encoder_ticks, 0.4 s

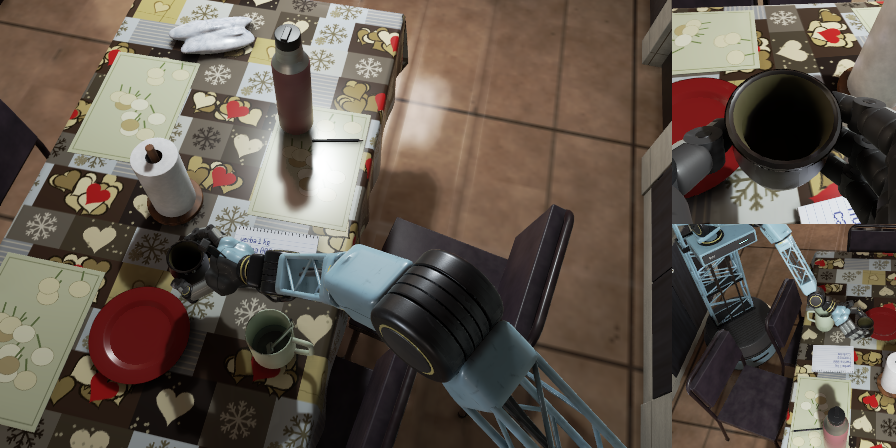R joints -18 60 -1 86 140 28 -63, 963 357 152, 67 51 -54, 60 -80 -1, 76, tips 0 -52 175, 30 39 178, 0 47 178, -30 44 178. Torso joints 586. Camera 365 343 1281, 41 -24 -88, -51 -86 0
1848,2732,2034,3024,3642,2365,1327,76,0,-52,175,30,39,178,0,47,178,-30,44,178,586

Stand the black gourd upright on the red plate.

1768,2758,2035,2977,3708,2333,1297,62,0,-37,174,30,36,177,0,35,177,-30,35,177,586
